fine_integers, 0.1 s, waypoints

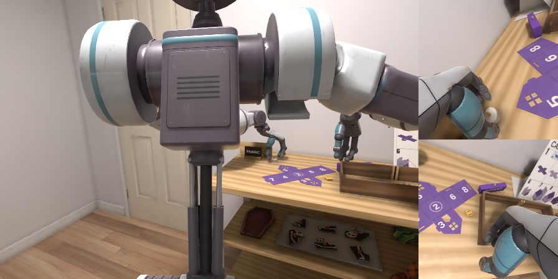R 429 -467 162, -27 31 -91, 59 -69 -41, 34, tips 21 31 153, 30 85 154, 6 85 154. L 818 -287 35, 1 0 -100, -49 87 0, 57, tips 22 -19 153, 30 -97 154, 6 -97 155. Base. Camera -515 -57 473, 96 10 -24, 9 -99 -4
42871,-46651,16213,-25708,-9531,2126,3411,2125,3079,15295,2967,8529,15441,578,8531,15430,81764,-28704,3533,-7893,30352,-23,5717,2168,-1943,15322,2967,-9674,15446,602,-9727,15453,0,0,0

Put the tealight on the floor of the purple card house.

42875,-46746,16271,-25734,-9542,2175,3415,2126,3008,15300,2964,8553,15446,596,8468,15404,81799,-28675,3264,-8066,30366,-100,5046,2168,-2333,15322,2967,-9287,15445,600,-9446,15453,-47,79,-8
